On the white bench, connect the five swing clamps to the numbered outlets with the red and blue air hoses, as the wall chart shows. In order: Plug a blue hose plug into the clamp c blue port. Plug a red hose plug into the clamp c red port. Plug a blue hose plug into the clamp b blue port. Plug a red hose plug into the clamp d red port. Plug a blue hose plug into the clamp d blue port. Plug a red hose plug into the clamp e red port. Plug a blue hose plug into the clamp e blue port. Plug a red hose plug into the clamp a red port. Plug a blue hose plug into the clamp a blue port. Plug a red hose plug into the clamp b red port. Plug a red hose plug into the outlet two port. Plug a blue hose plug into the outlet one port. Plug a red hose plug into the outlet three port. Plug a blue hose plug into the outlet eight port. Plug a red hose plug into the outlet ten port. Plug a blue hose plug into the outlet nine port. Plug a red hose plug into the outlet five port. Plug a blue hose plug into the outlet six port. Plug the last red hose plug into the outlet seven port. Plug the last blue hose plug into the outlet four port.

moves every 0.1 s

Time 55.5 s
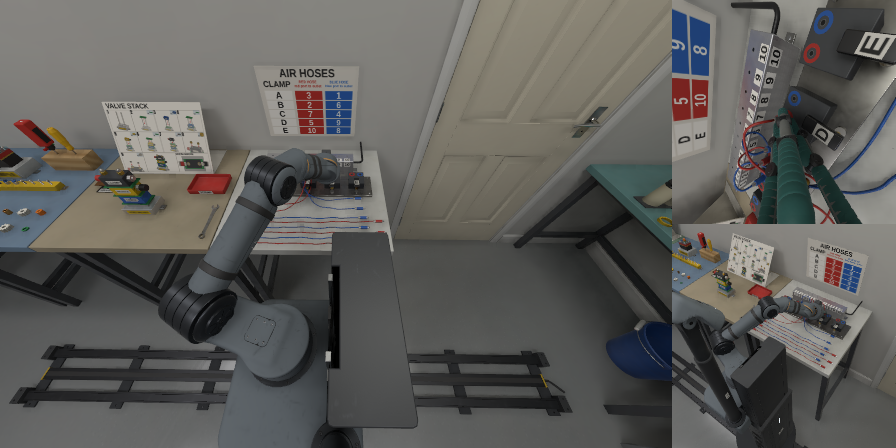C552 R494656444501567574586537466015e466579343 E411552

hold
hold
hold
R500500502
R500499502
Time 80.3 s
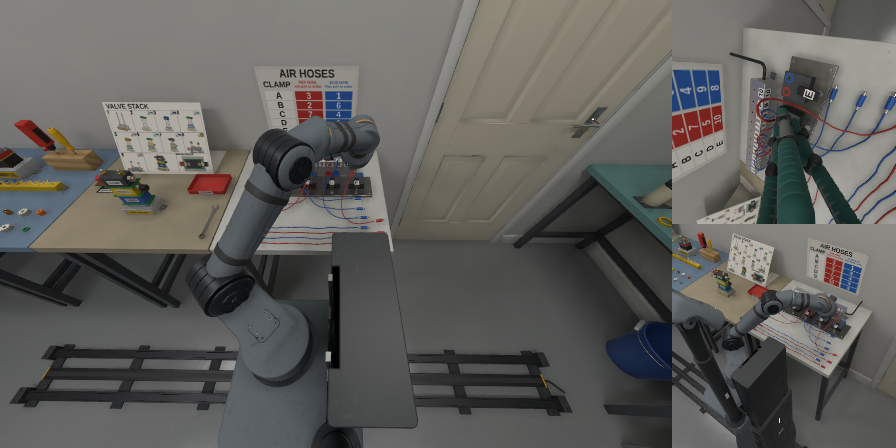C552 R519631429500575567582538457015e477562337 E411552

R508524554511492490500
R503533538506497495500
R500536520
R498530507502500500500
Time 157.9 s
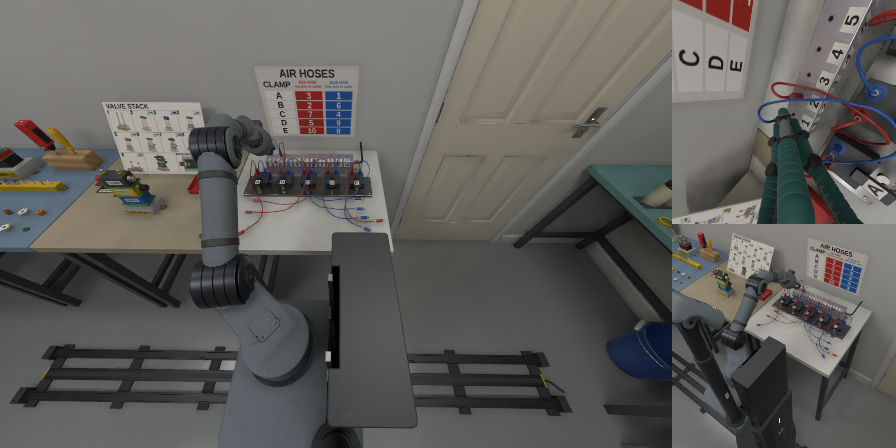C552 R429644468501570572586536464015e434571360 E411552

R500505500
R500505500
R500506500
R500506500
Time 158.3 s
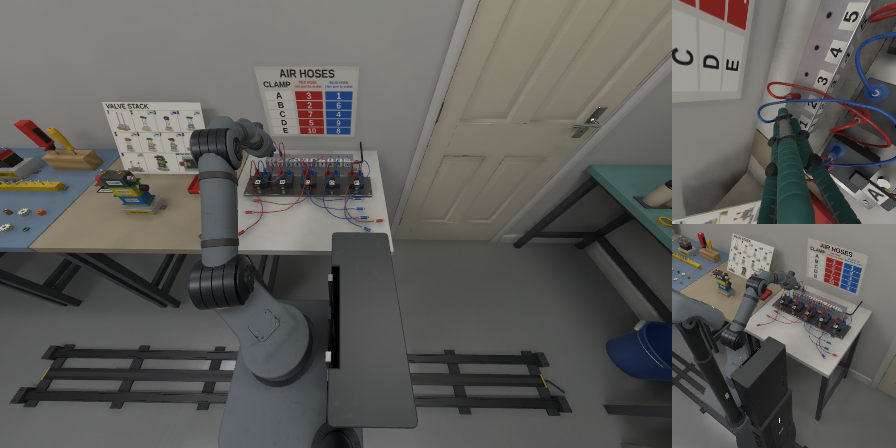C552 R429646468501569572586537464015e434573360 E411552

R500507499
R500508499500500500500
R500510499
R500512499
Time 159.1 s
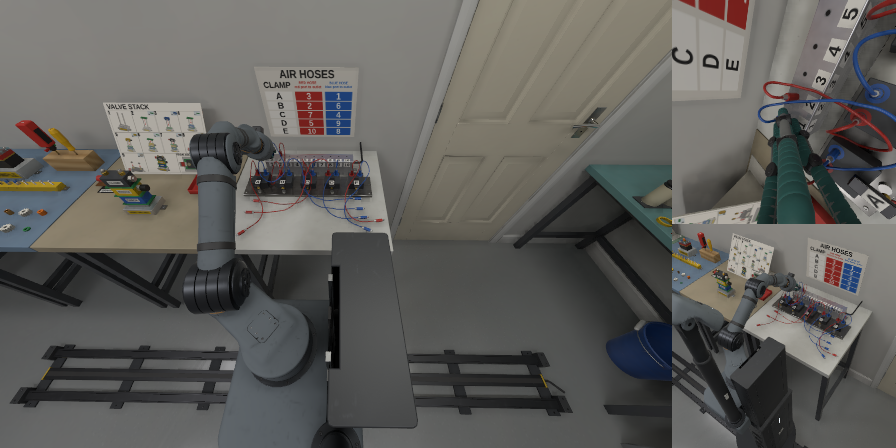C552 R429647469500567575586538465015e433575360 E411552

R500521499
R500520500
R500522498
R500524499
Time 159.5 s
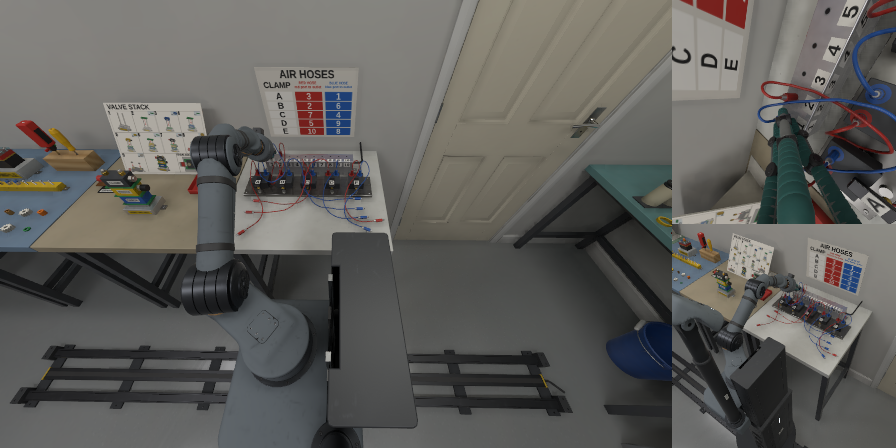C552 R429648469500566575586538466015e433576361 E411552

R499503503499500500500
hold
hold
hold
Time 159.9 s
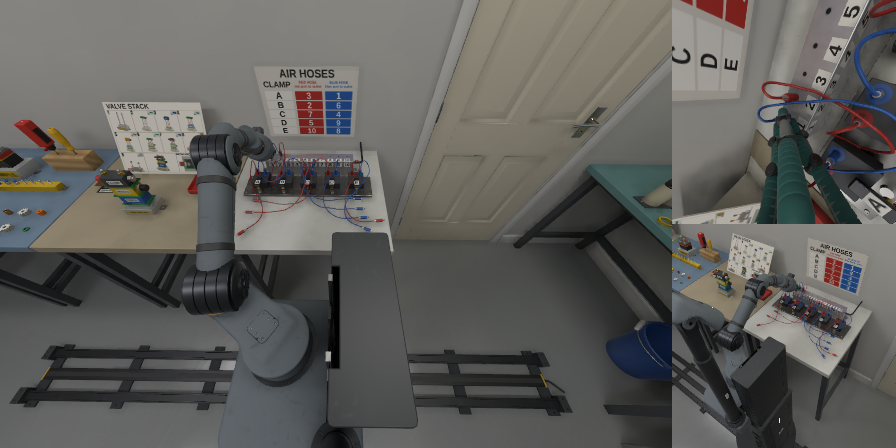C552 R429648469501567575586538466015e433575360 E411552

hold
hold
R499501501
R499500501
hold
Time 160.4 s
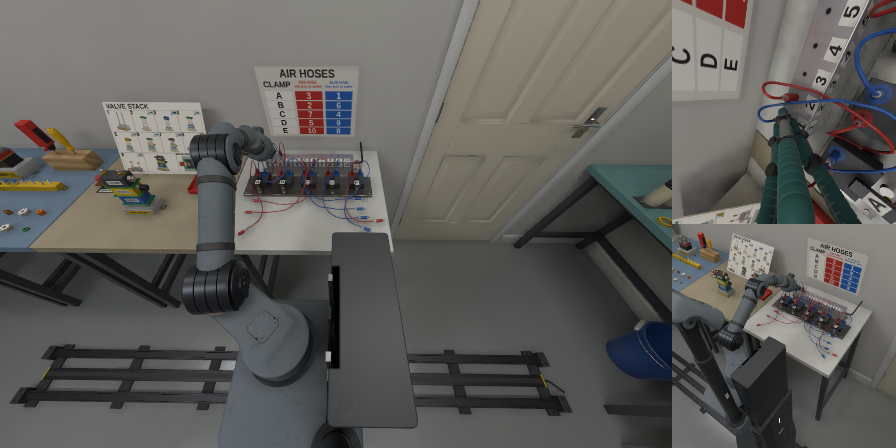C552 R429648468501567574586538465015e433575359 E411552

hold
R500500501500500500510
R500499501500500500506
hold
hold
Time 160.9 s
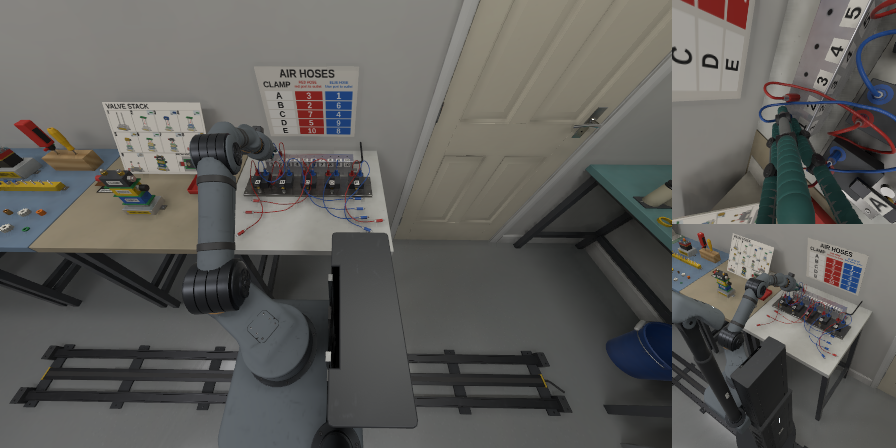C552 R429648469501567574586538465021e433575359 E411552

hold
hold
hold
R500498497
R500495493
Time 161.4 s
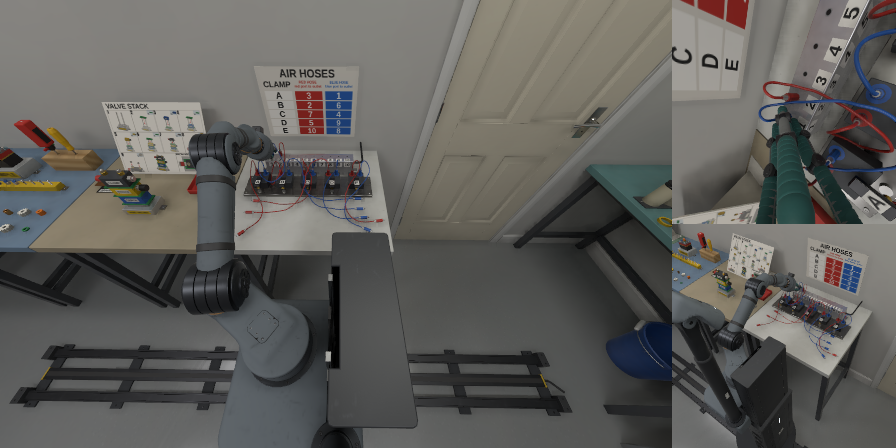C552 R429647467501567574586538465021e433575359 E411552

R500491490
R500488487
R500483481497501501500
R499479474493503503500
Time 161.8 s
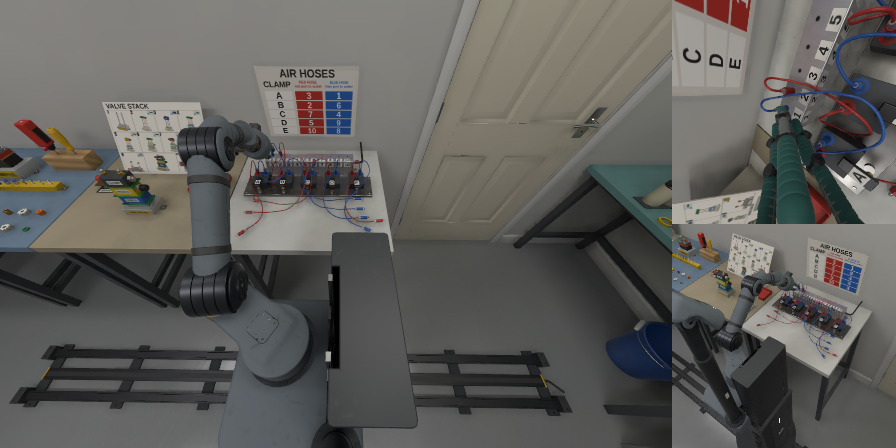C552 R429641460500569573585538464022e433568354 E411552

R499478466485507507500
R499480459477511511500
R497485455473512513500
R496490454472512514500
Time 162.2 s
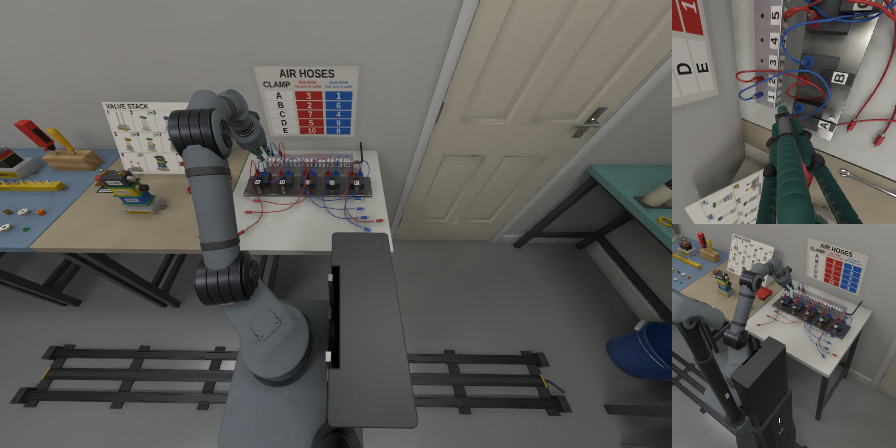C552 R428633443497588548571535439022e437557350 E411552

R497496453472512514500
R498501454471511514500
R499506455471511514500
R500510455472512514500
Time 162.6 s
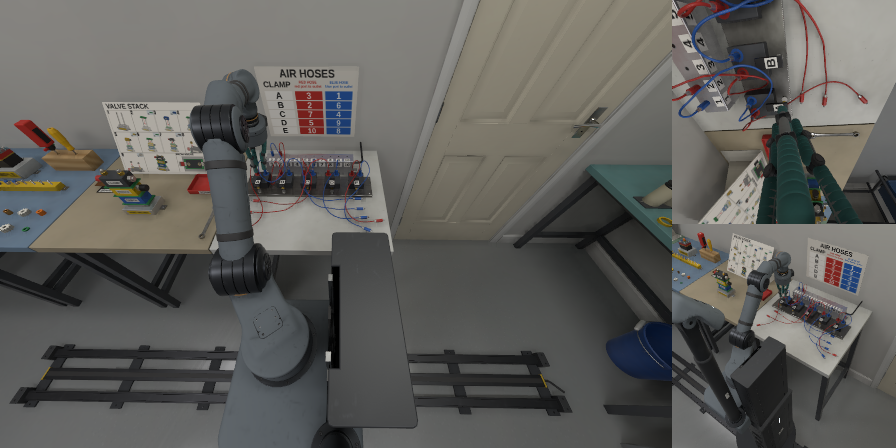C552 R427634423483598511553518417022e444558355 E411552

R500512456472512514500
R500515456471512514500
R499519459472512514500
R498523461472512514500
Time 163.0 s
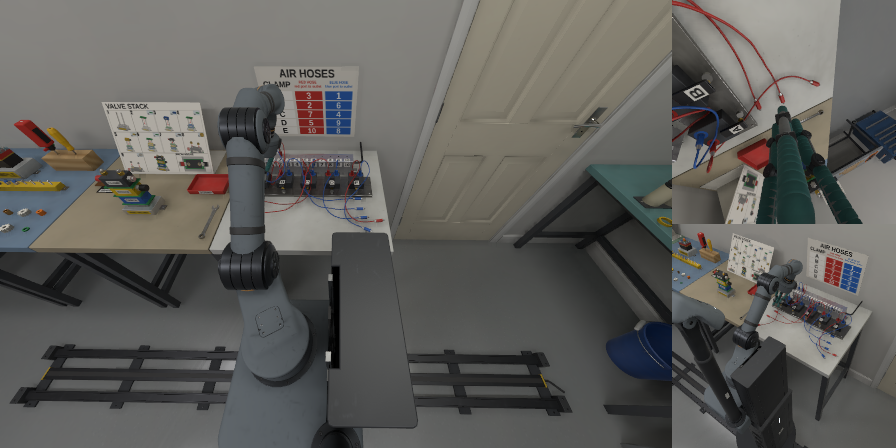C552 R427641405463590478536492407022e453562362 E411552

R496526462472512513500
R495529464473511513500
R493530468481508509500
R493528472491504504500
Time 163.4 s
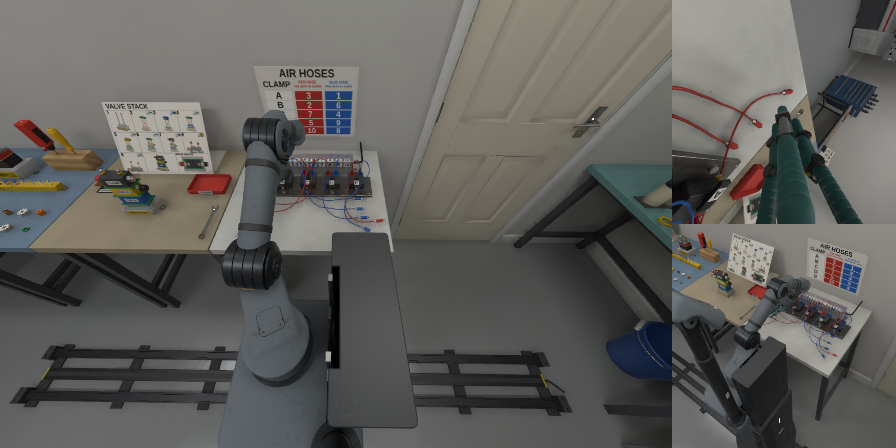C552 R424654390445572457526466410022e459572370 E411552

R492522478497501501500
R495516485
R499509494
hold
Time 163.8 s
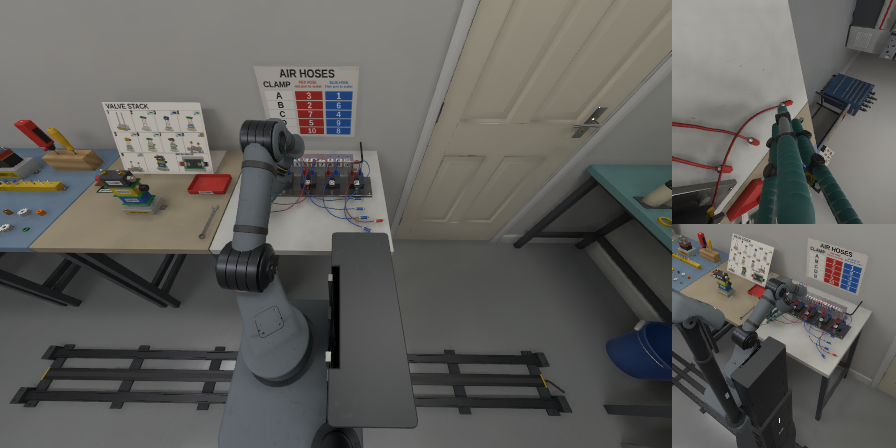C552 R423659385444571457526465410022e458573369 E411552

R500500500500500500500
hold
R498501498500499500500
R488506489500493500500
R477512480500489500500
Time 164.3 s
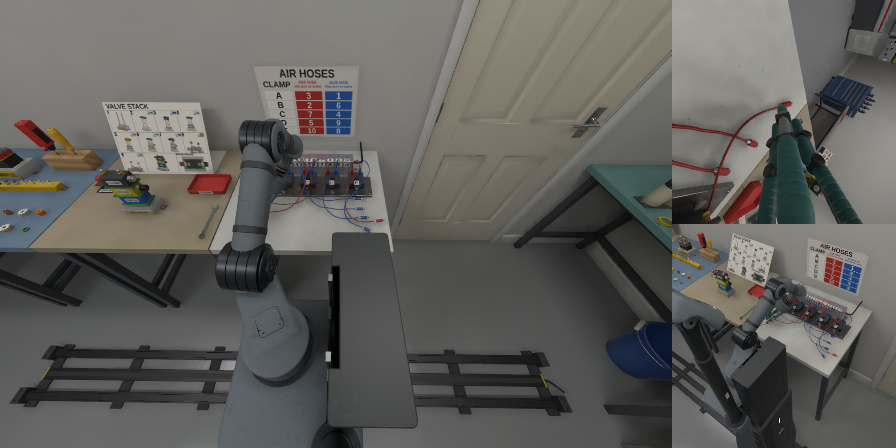C552 R421660383446571454530465411022e456573369 E411552

R476515480500491500500
R483515485
R493513492500500500500
R498510498
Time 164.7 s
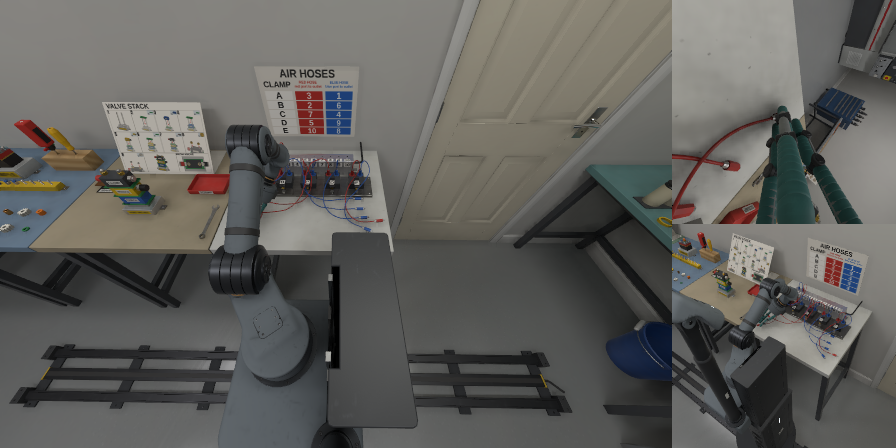C552 R413667376450571450537465414022e449575369 E411552

hold
R500502500
hold
hold
R500502500500500500490
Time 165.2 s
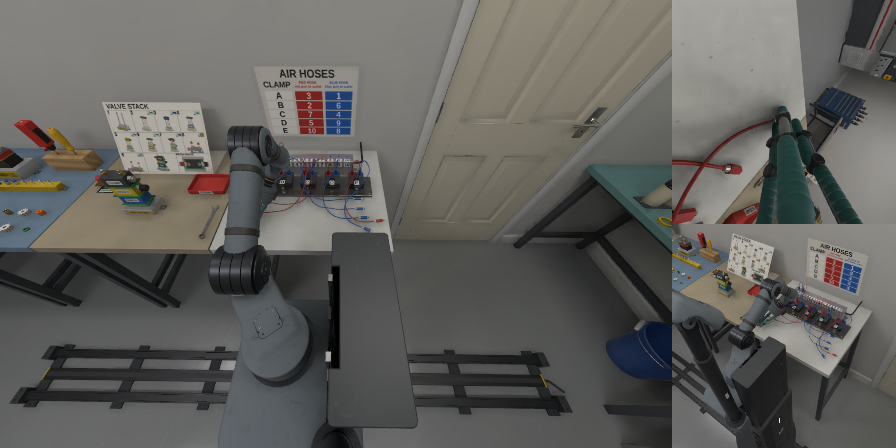C552 R413668376450571450536465414021e449576370 E411552

R500502500500500500490
R500502500500500500490
R499501501500500500483
hold
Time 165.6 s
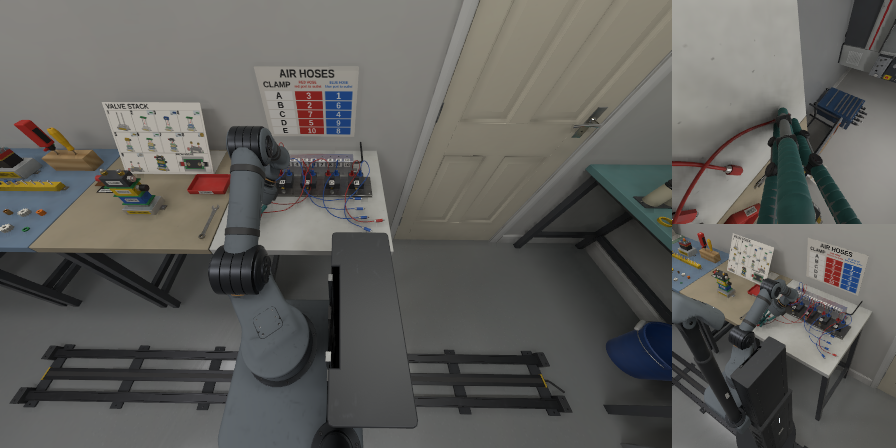C552 R413668376450570450537465414015e449576370 E411552

R499501500
hold
hold
R499490500
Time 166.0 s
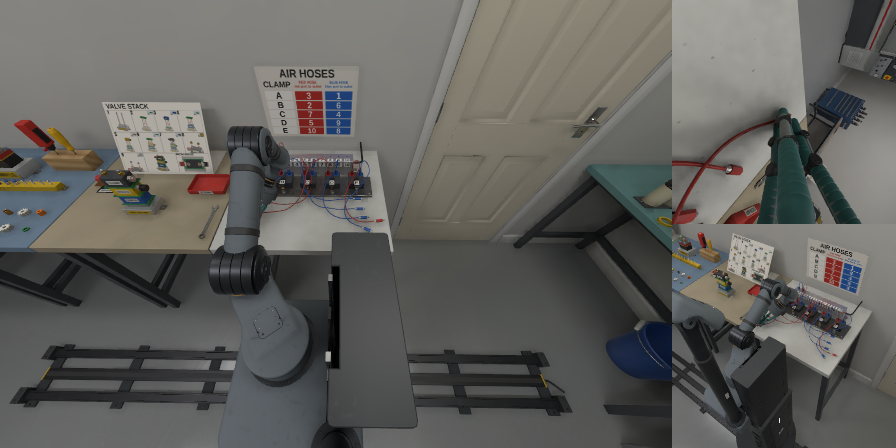C552 R413668376450570450537465414015e449576370 E411552

R500478502501500499500
R504468509506498497500
R507462517512495495500
R511462530519492492500
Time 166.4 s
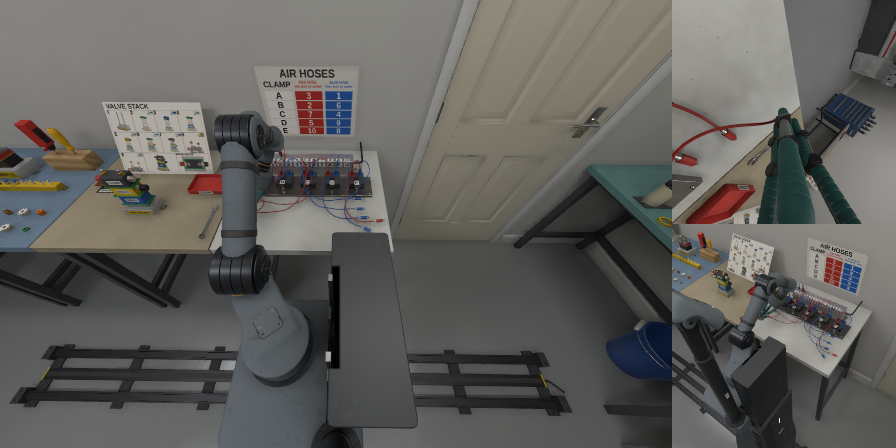C552 R415653382456580458539475411015e448566363 E411552

R514464540524490490500
R517467545526489489500
R518470547527489489500
R518474548528489489500
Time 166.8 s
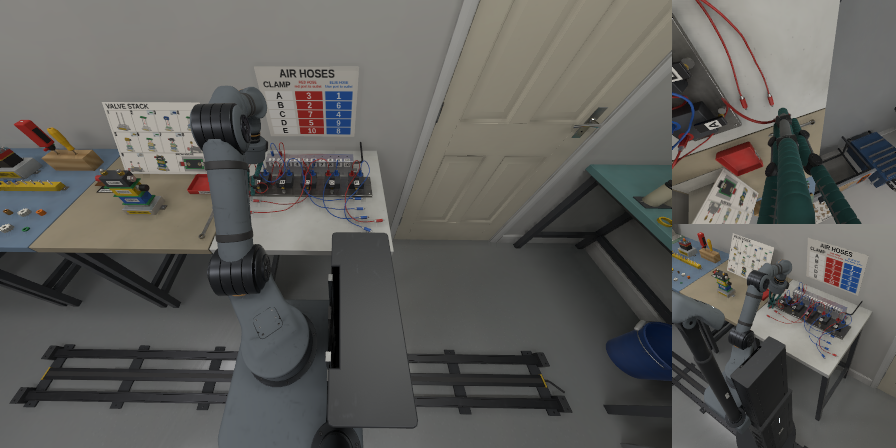C552 R423639402475596488551502414015e445557354 E411552

R518477550528490489500
R519481552528490488500
R521484554528490488500
R522489555528489489500
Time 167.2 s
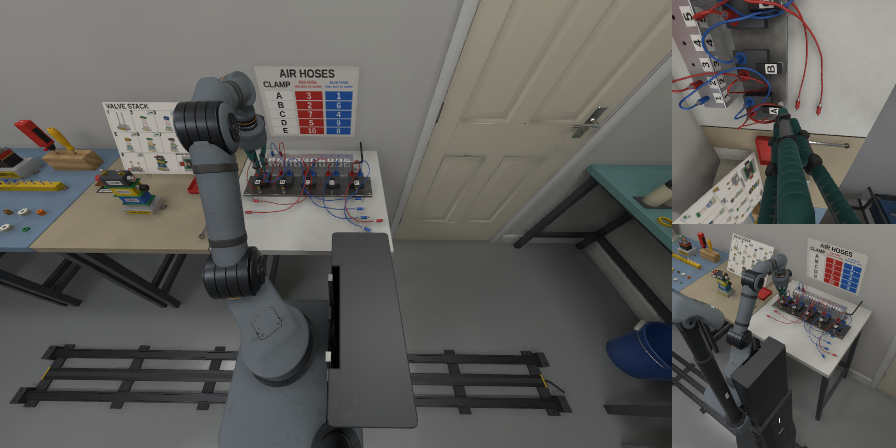C552 R432631424491596525566525429015e443553348 E411552

R522493556528489489500
R522497556529490488500
R522501557528490489500
R522507557525491490500
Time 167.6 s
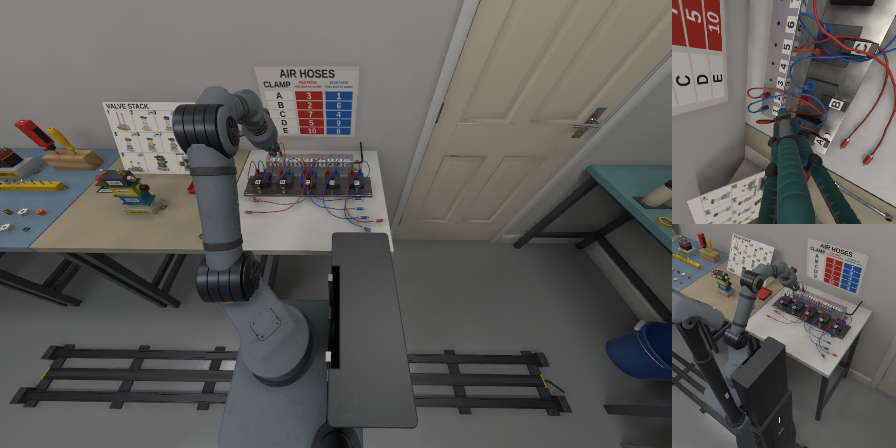C552 R441630449499580560581536453015e443554347 E411552

R523513556521492492500
R518520546514495495500
R513524532
R506523519
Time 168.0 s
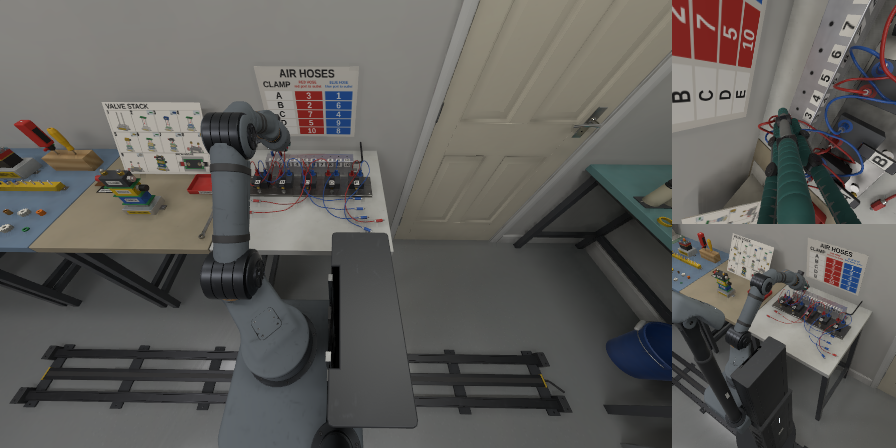C552 R448638466500569572586537464015e446562357 E411552

R503520509
R502513502
hold
hold
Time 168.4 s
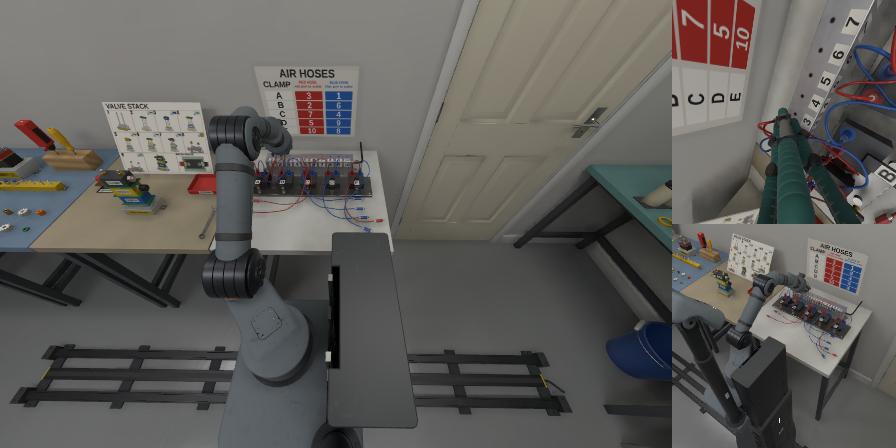C552 R448642468500569572586537464015e447566361 E411552

hold
hold
R500503500
R499505500500500501500
R499506501500500502500
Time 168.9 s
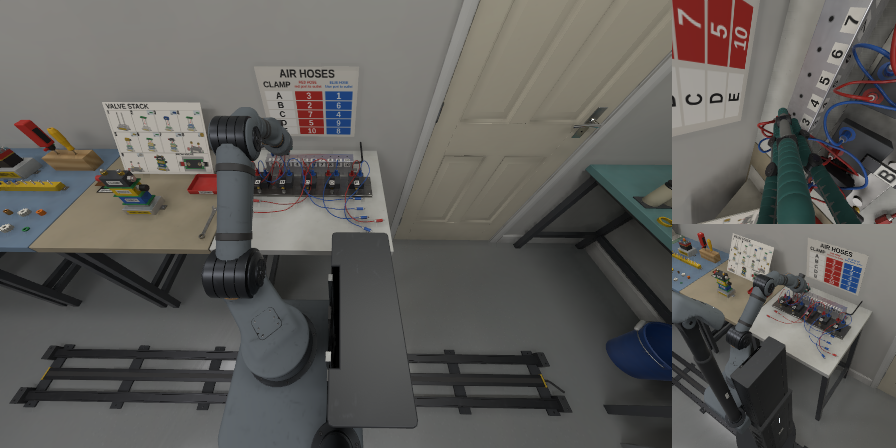C552 R448643468500569572585538464015e447566361 E411552

R500506501
R501505500
R500505499
R499506500
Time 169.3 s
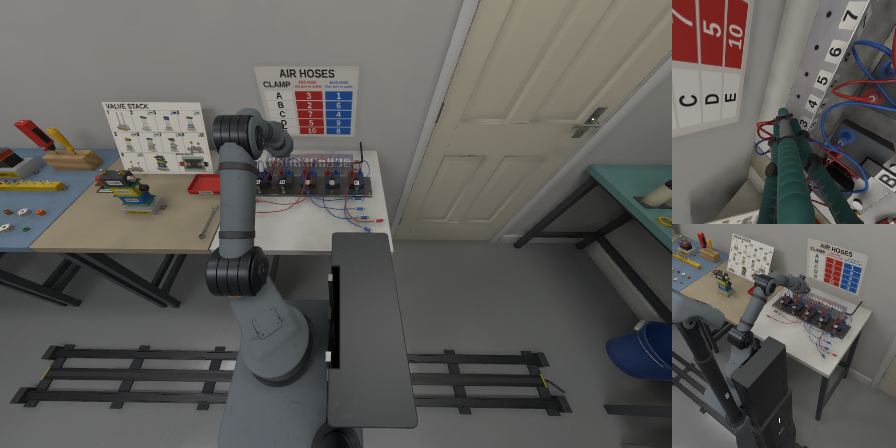C552 R448645468499569572585539464015e448566362 E411552

R500506500
R500507499
R500509499
R500510499
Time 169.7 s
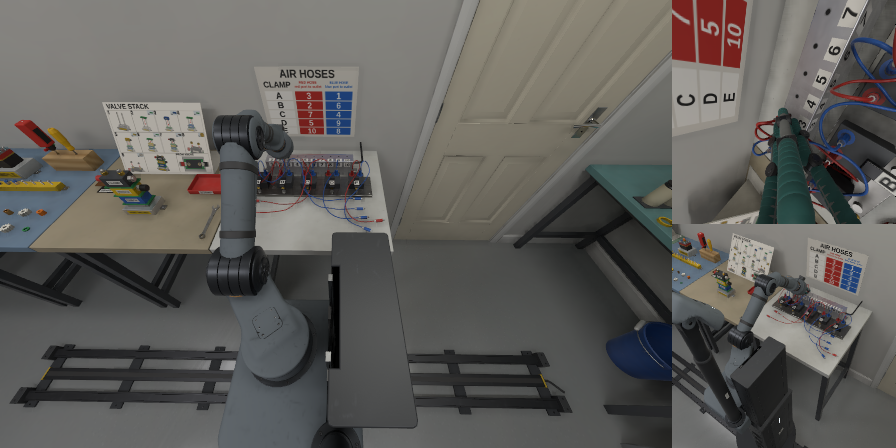C552 R448647468499568573585539465015e448566363 E411552

R500512499
R500514499
R500515499
R500517499
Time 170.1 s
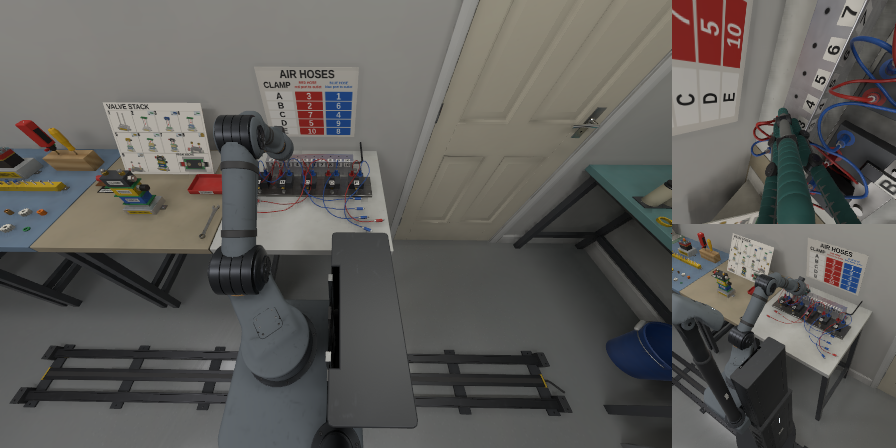C552 R448647468499567574585540465015e448566364 E411552

R500519499
R500521499
R500520499
R500522498
